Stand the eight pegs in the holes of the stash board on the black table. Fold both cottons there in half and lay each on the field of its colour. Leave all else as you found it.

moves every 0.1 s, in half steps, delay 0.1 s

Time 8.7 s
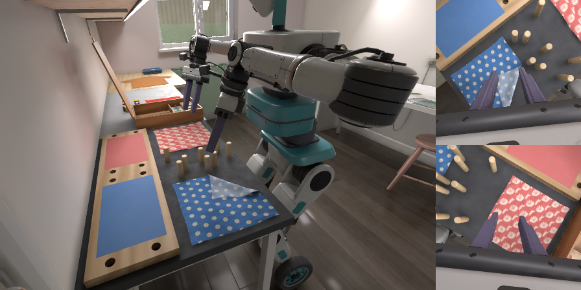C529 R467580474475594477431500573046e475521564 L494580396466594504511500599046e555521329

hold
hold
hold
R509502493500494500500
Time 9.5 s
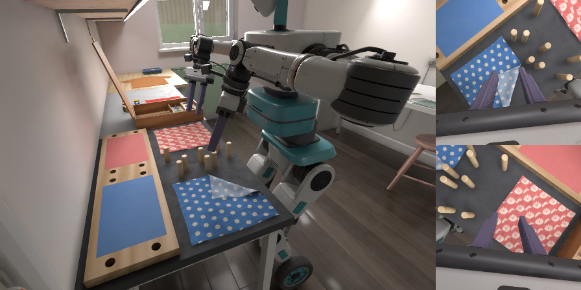C529 R473581470479594475423500564046e474521561 L494579396466594504511500599046e555521329

R544512459504466499500
R546512459502466498500
R547512459502466498500
R546512459502466498500
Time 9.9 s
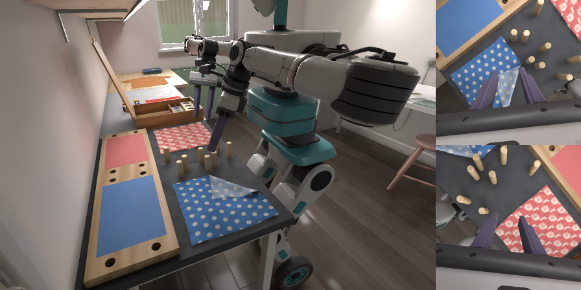C529 R483583461486595473409499542046e468522551 L494579396466594504511500599046e555521329

R546512459502466498500e481500444
R546512459504466499500e482494438
R546512459504466499500
R545512461502466498500
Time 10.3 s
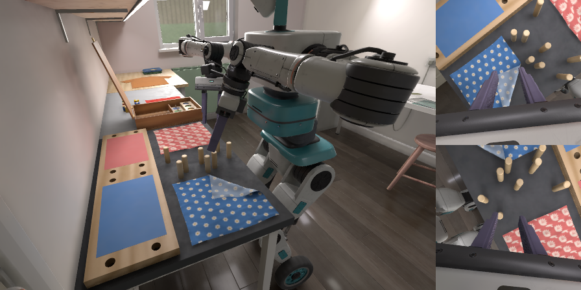C529 R493586451494596474401498516046e463522538 L494580396466594504511500599046e555522329

R545514461502468498500
R550518458502468498500
R550522456502472498500
R541524464500482498500
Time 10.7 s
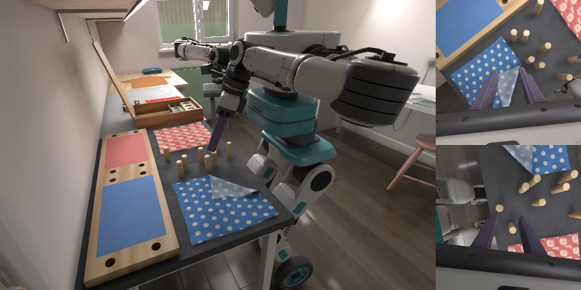C529 R504590442502597476400499491046e460523523 L494579396466594504511500599046e555522329

R526520476500492500500
R512512488500498500500
R505504495
hold
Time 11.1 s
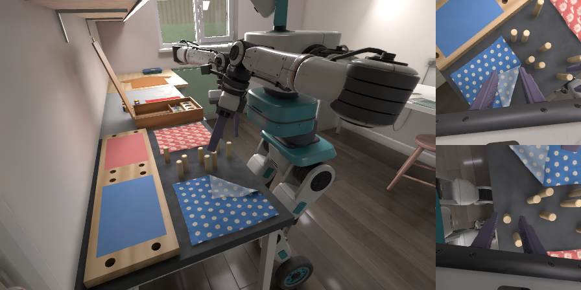C529 R509594437503597476401500485046e460526513 L494579396466594504511500599046e555522329

hold
R500508502
R500520502
R500530500
R500538500
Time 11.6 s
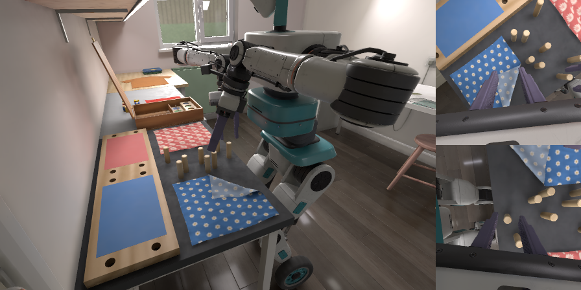C529 R509596438503597476401500485046e460527513 L494579396466594504511500599046e555522329

R500542500
R500540500
R500532500
R500524500500500500469
